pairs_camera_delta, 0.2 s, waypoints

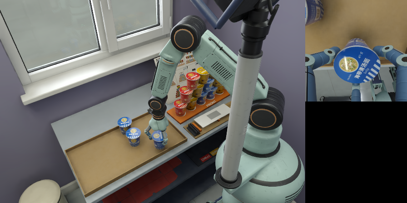R 34 183 1230, 4 76 65, 100 -2 -3, 69, tips 0 -41 146, 38 22 146, -37 21 146. Base. Camera 1014, -4 -76 -65

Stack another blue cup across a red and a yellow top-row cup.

position x=+7 y=-29 z=-14 rotation rx=+0.0 ry=+0.4 rz=+0.3 grip=-15 thumb thumb_x=+0 thumb_y=+9 thumb_z=-1 index index_x=-14 index_y=-7 index_z=-3 middle middle_x=+13 middle_y=-6 middle_z=-3
